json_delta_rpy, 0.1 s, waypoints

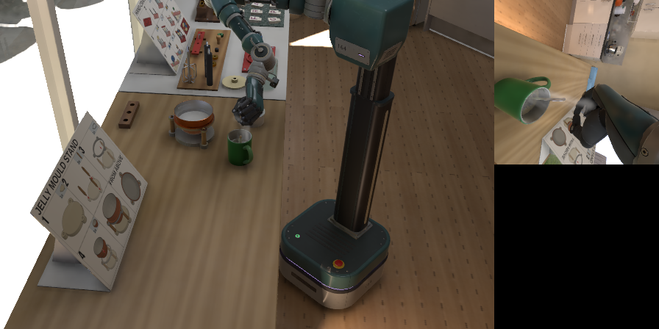R 503 -109 171, 74 -29 -61, 28 95 -10, 0, tips 17 38 106, 20 50 107, 7 44 68, -10 42 60, -22 40 55. Base. Camera 1513 922 1168, -56 -54 -63, -70 71 2

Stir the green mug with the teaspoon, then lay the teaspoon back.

{"arm": {"position": {"x": 2.8, "y": 11.2, "z": -1.3}, "rotation": {"roll": -2.8, "pitch": 4.4, "yaw": -7.6}, "thumb": {"thumb_x": 0.7, "thumb_y": 1.6, "thumb_z": -1.1}, "index": {"index_x": 0.0, "index_y": -0.4, "index_z": 0.2}, "middle": {"middle_x": 0.0, "middle_y": 0.0, "middle_z": 0.1}, "ring": {"ring_x": -0.2, "ring_y": -0.2, "ring_z": -0.6}, "little": {"little_x": 0.4, "little_y": 0.0, "little_z": 0.1}}, "base": {"forward": 0.6, "left": 0.5, "turn_left": 0.0}}
